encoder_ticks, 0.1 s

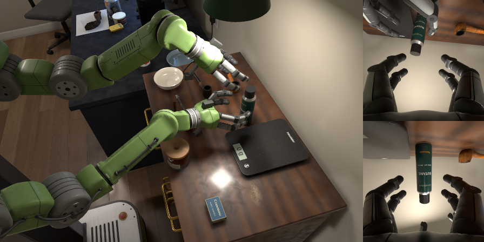R joints -28 2 28 64 132 30 123, 698 56 101, 95 19 -26, -20 98 0, 82, tips 18 -49 147, 18 49 147, -18 48 147, -18 -48 147. L joints -9 -3 70 50 155 84 75, 704 100 204, 71 -11 -69, 4 99 -11, 72, tips 18 44 147, 18 -44 147, -18 -44 147, -18 44 147. Torso joints 784. Camera 439 -445 722, 10 63 -77, 96 -25 -8
1724,2074,2372,2780,3554,2393,3452,82,18,-49,147,18,49,147,-18,48,147,-18,-48,147,1944,2015,2845,2621,3812,3008,2906,72,18,44,147,18,-44,147,-18,-44,147,-18,44,147,784

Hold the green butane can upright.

1724,2073,2373,2781,3555,2394,3451,82,18,-49,147,18,48,147,-18,48,146,-18,-48,146,1938,2065,2797,2591,3874,2939,2811,71,18,44,147,18,-44,146,-18,-44,146,-18,44,146,784
